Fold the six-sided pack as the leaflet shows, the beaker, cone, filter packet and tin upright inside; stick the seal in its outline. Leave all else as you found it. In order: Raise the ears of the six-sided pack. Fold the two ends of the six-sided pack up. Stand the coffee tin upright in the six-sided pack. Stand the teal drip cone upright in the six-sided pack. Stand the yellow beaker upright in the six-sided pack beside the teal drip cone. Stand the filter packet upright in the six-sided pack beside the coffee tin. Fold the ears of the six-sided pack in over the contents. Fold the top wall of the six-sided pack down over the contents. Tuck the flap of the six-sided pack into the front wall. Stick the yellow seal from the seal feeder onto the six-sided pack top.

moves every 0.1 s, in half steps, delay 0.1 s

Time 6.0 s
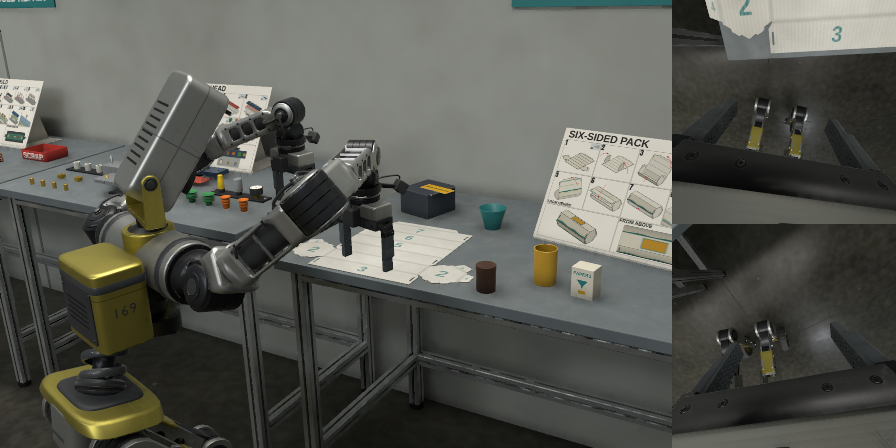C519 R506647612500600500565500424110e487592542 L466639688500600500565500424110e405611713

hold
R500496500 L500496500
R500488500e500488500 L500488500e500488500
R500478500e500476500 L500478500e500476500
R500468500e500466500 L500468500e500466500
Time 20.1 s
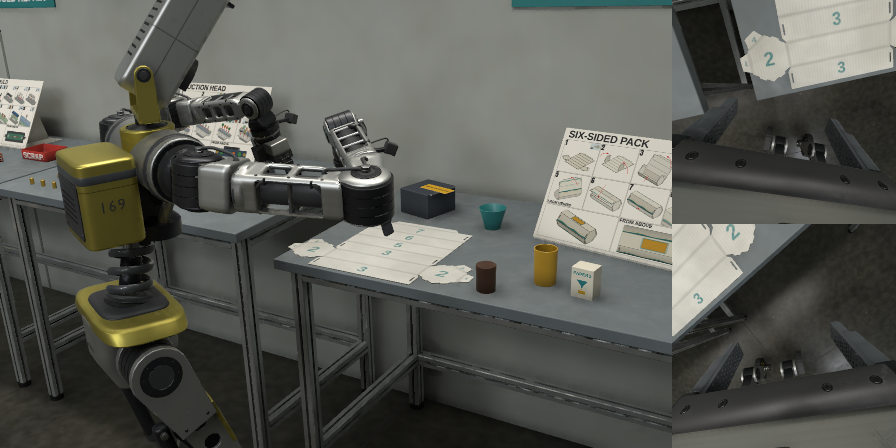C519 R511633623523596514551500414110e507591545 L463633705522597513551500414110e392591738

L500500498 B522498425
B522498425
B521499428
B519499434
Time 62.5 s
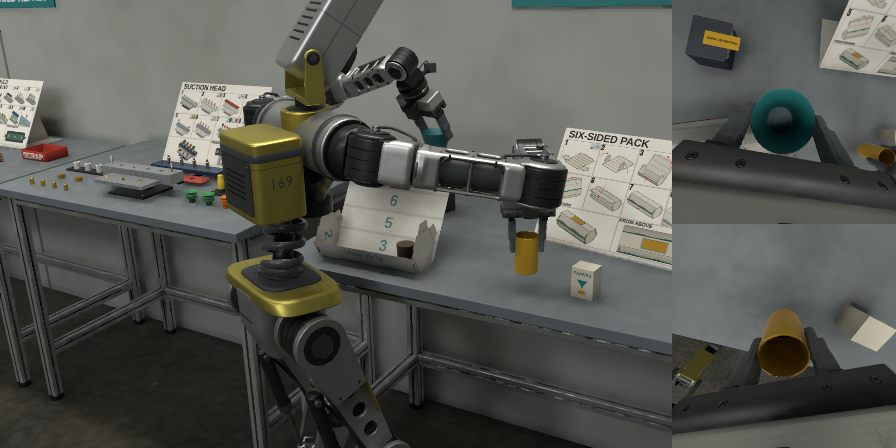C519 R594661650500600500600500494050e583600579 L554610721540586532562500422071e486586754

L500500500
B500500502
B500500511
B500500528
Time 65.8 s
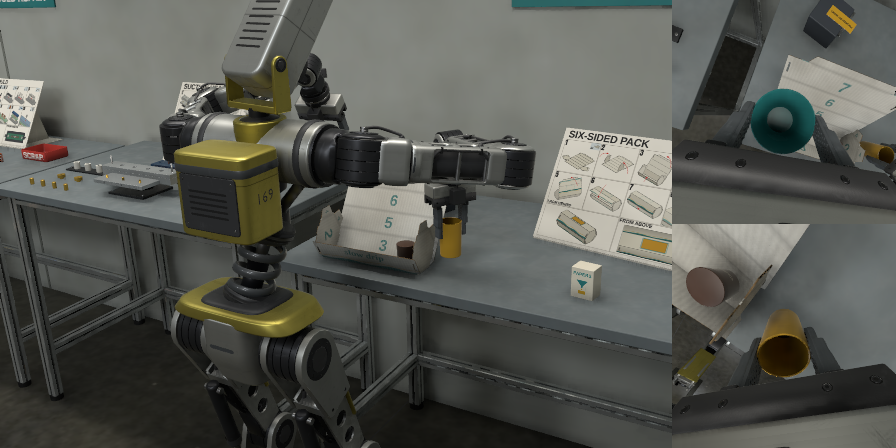C519 R556661680500600500593500538050e577600612 L490611726521587545590500457071e414585727

L512590480500478500500e526506499
L512588480500478500500e532528500
L512590480500480500500
L512590480500480498500
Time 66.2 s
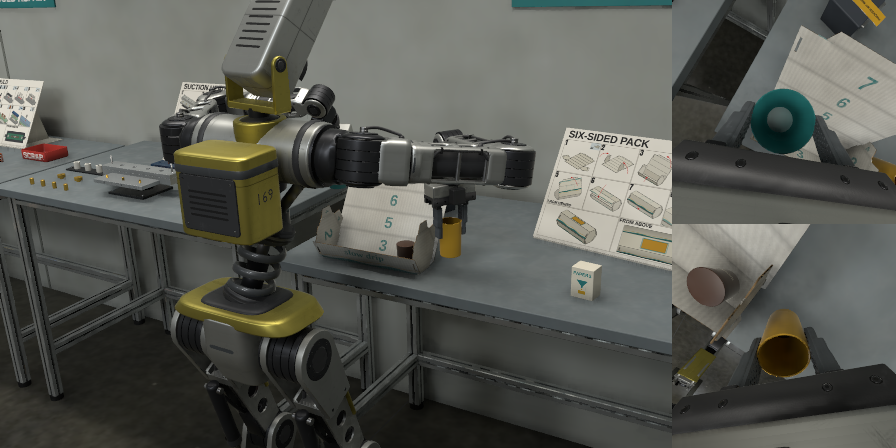C519 R556661680500600500593500538050e577600612 L492630722513587548596501472071e419587727

L511590478500480498500
L511588478500478500500
L512588480500478500500e539544487
L510582481500480500500
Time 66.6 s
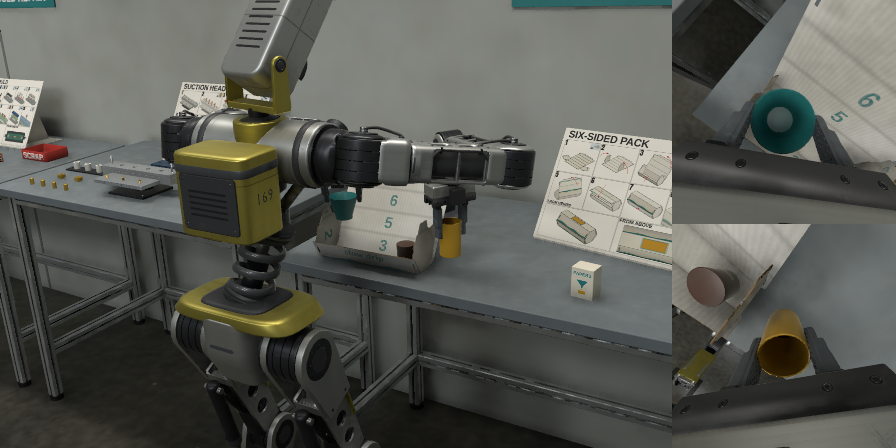C519 R556661680500600500593500538050e577600612 L494650718506587550599500488071e427598725

L504550487
L501518496
hold
hold
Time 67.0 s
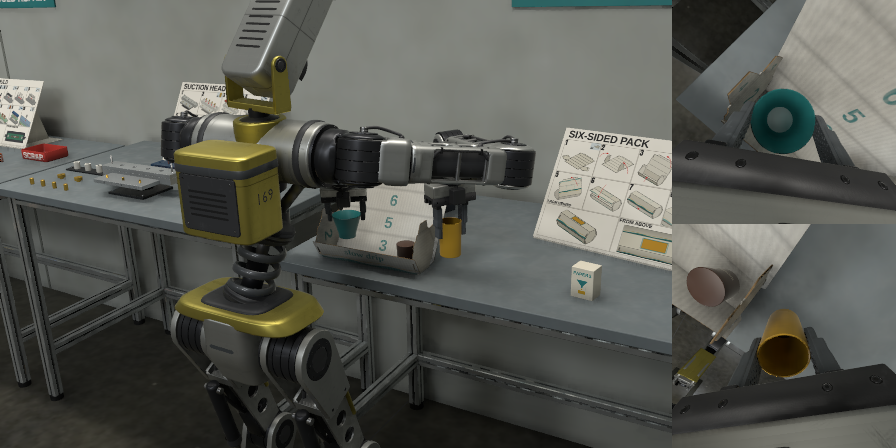C519 R556661680500600500593500538050e577600612 L496659716502587550600500495071e431604723

hold
hold
L500498500
L500496500500498500500
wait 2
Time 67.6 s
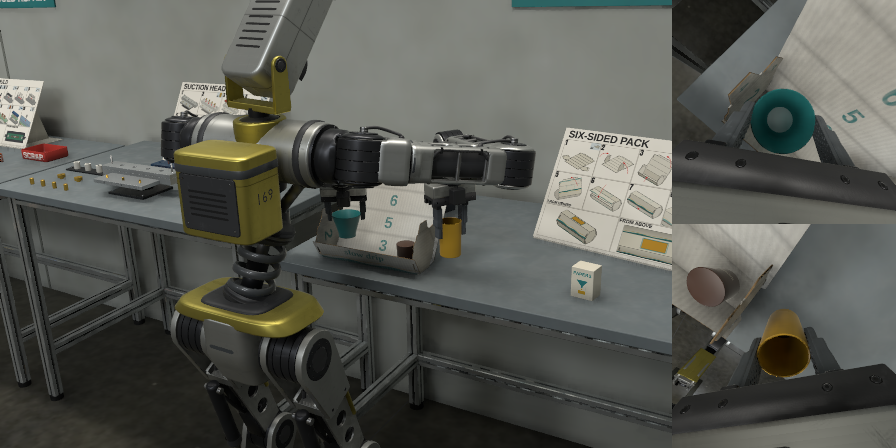C519 R556661680500600500593500538050e577600612 L495658716502587550600500496071e431604723

hold
L500536500
L500570500
L498566500
L500540500
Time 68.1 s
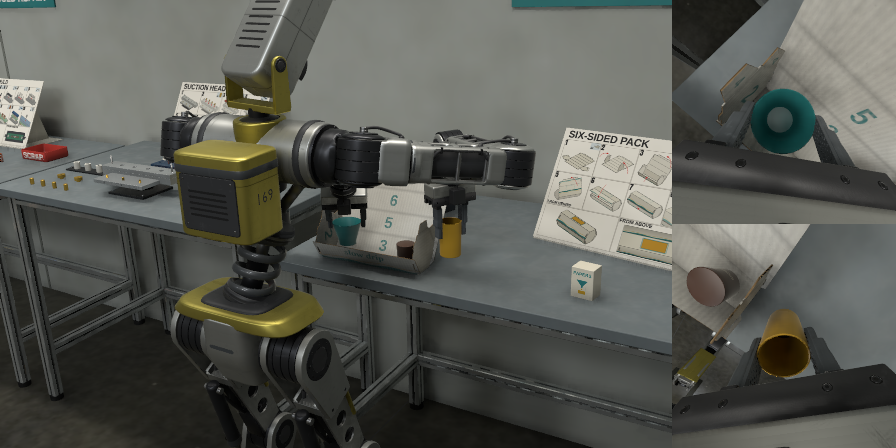C519 R556661680500600500593500538050e577600612 L496666716502587550600500496071e432608722

L500522498
L500510500
L498504500
L498502500500500500514
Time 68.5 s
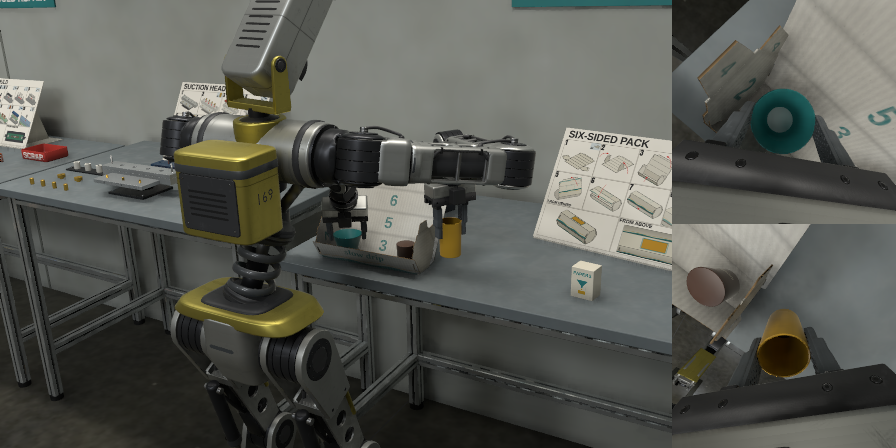C519 R556661680500600500593500538050e577600612 L496672716502587550600500496071e432611721

L500500500500500500512
hold
hold
R498492500 L500494500500502500500
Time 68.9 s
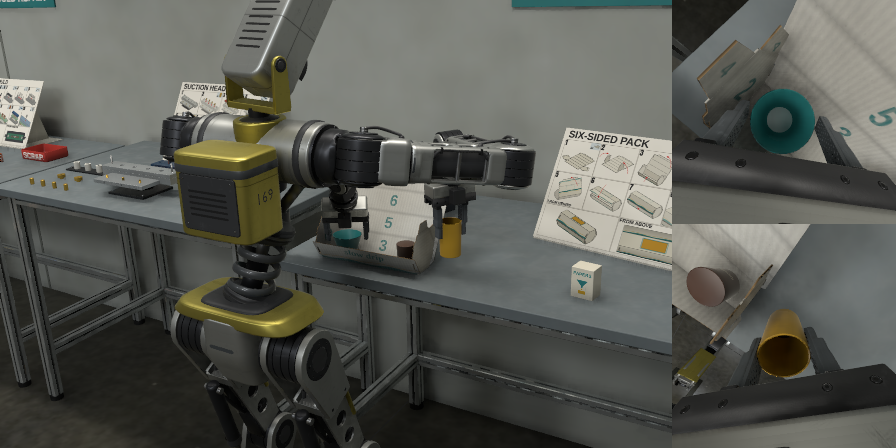C519 R556661680500600500593500538050e577600612 L495672716502587550600500496083e431611721

R492454501 L502464500504506499500e503478506
R484414502 L504434498510510497500e501462510
R478394501 L508424497517516494500e503458510
R471398506 L512432496521520493500
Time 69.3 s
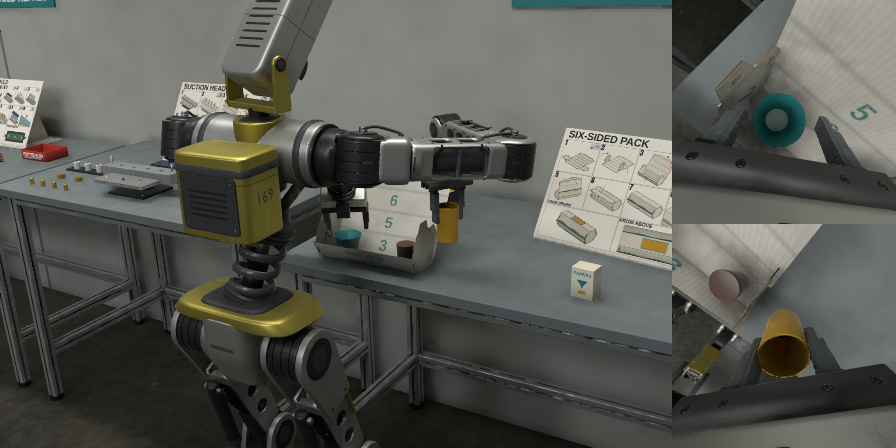C519 R554648681500600500593500538050e578597612 L496662715507584554599499490083e431607722

R452416518498498500500 L506438503523524493500
R431438531500496500500 L496442513523524493460
R417472543500494500500 L477458527523524493460
R410504550500494500500 L466474537525524493460
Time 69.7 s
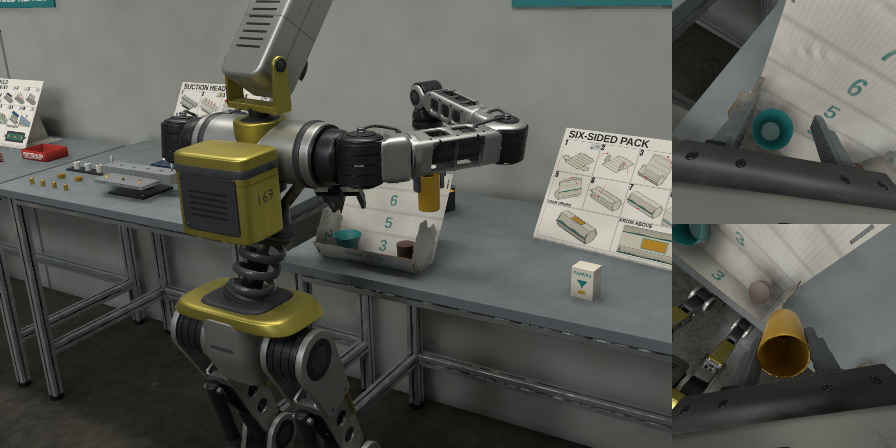C519 R542632686500600500592500540050e575590620 L496649717521573565596496472056e429599724

R408524552500496500500e455504576 L461486543525524493483e425478510
R410534552500496500500e451508573 L460492546523524493500e416480505
R416546549502496502500e450518565 L459494544523524493500e409486500
R423562544502496502500 L457498542521522493500e404490494
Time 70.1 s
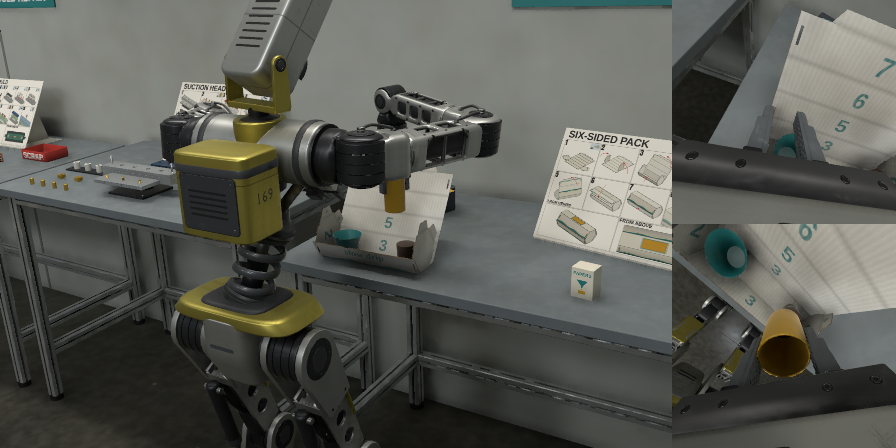C519 R523638697500600499590500543050e566590637 L488646726538559572589498455026e413595727

R436576538502494500500 L448502549515516494500e397494483
R450580531 L437510557508508497500e394492475
R472552516 L429524556e399496469
R493520505500498502500 L432534549e417504466
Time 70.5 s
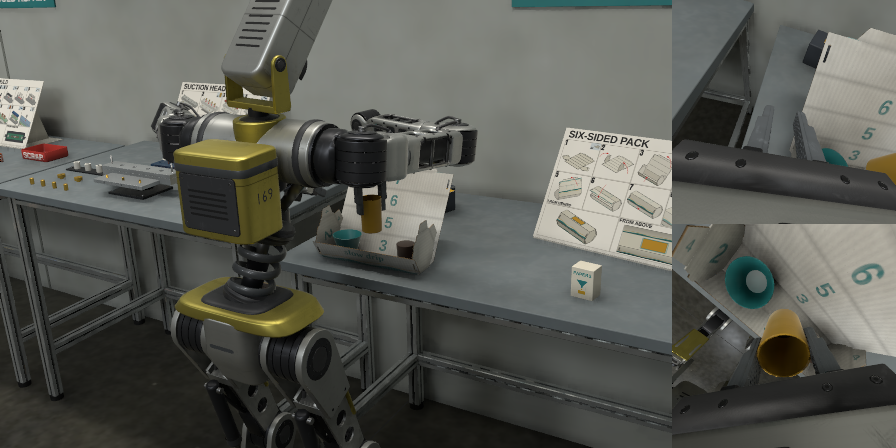C519 R510653704500600500589500546050e555597647 L476648737547550573584500446026e391593724

R502500500 L457526528e453506478
R500500500500500500500 Le483504492
R500500500
hold
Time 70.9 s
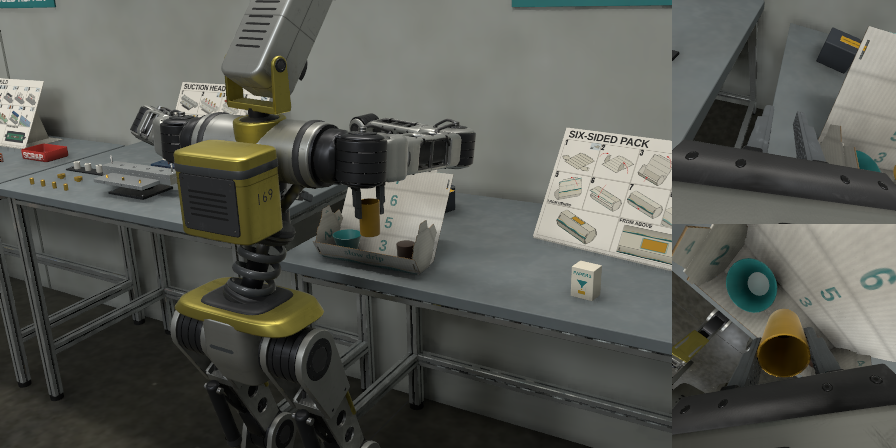C519 R510654704500600500589500546050e555599648 L468652742547550573584500446026e380594719

R502504500 L500500500
R500534500
R500564500
R500570500
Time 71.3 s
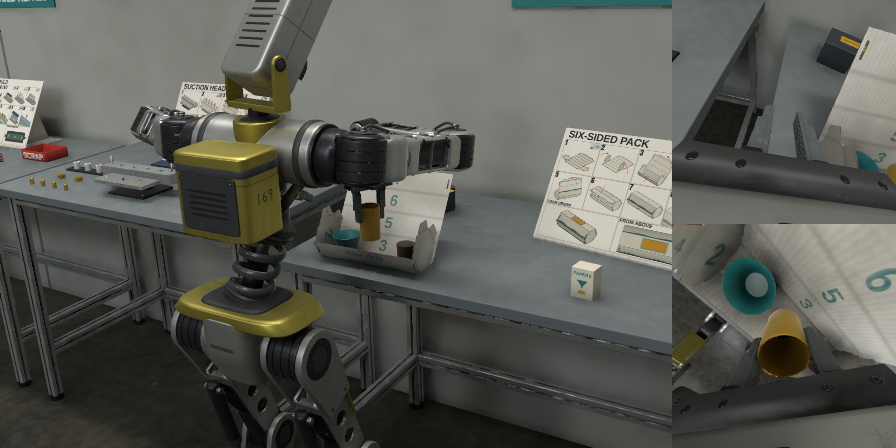C519 R510659704500600500589500546050e554600648 L468652742547551573584500446026e380594719

R500558500
R500540500
R500526500
R500514500
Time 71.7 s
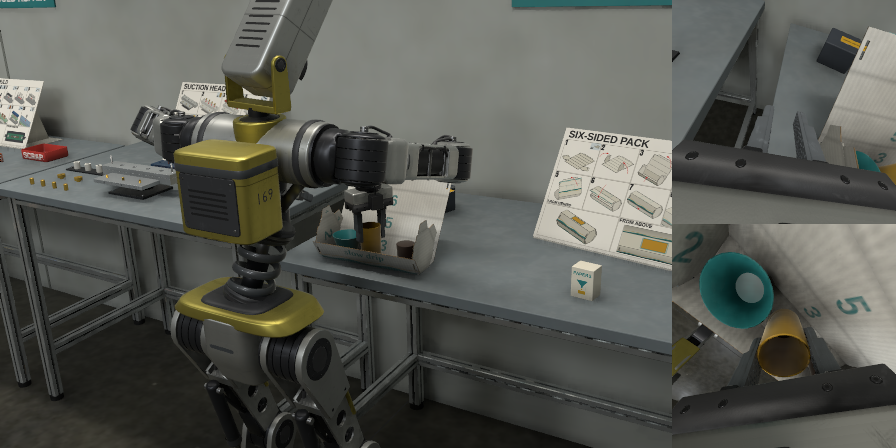C519 R510670704500600500589500546050e553607647 L468652742546551573584500446026e380594719

R498508500
hold
R500502500500500500514
R500502500500500500510
